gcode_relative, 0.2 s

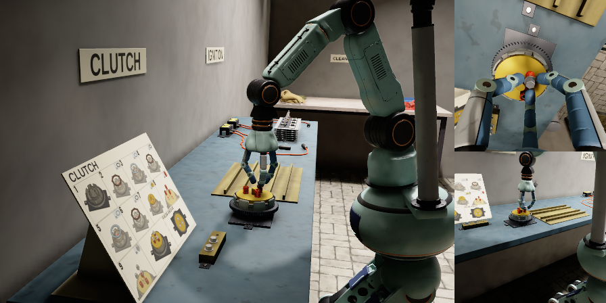R 355 196 96, -1 0 -100, -95 30 1, 23, tips 0 -19 147, 17 10 146, -17 10 146. Base. Camera 290 1419 476, 13 -96 -24, -99 -14 3

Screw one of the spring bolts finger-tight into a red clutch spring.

G91 G1 X0.0 Y0.0 Z0.0 A0.0 B0.0 C0.0 S21.6
M100 (thumb) 0.0 2.5 0.0
M100 (index) -1.9 -0.9 0.1
M100 (middle) 1.9 -0.9 0.0
